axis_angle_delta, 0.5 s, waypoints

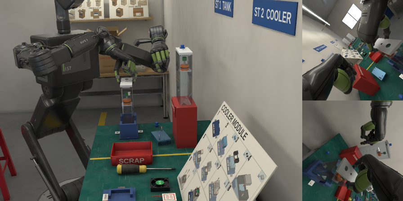R 450 23 1017, 31 -29 -91, 67 74 0, 28, tips 15 18 124, 14 76 125, 7 45 62, -10 43 56, -22 41 51. L 521 154 1048, 42 -14 -90, -55 75 -37, 0, tips 21 -44 81, 18 -48 125, 6 -43 75, -10 -40 66, -22 -38 59. Base. Camera 1565 -890 1389, -69 65 -31, 69 72 -3

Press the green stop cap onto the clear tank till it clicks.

right position: -0.1 -0.2 -1.7; rotation: -0.42 -0.54 0.72 0.7; gripper: 1.3; thumb: 0.1 2.0 -0.4; index: 0.3 -2.1 -0.4; middle: 0.0 0.0 0.0; ring: 0.0 0.0 0.0; little: 0.1 0.0 0.0
left position: 0.0 0.0 0.0; rotation: -0.74 0.51 0.44 0.5; thumb: 0.1 -0.1 0.0; index: 0.0 0.0 0.0; middle: 0.0 0.0 0.0; ring: 0.0 0.0 0.0; little: 0.0 0.0 0.0
base: 0.0 0.0 0.0
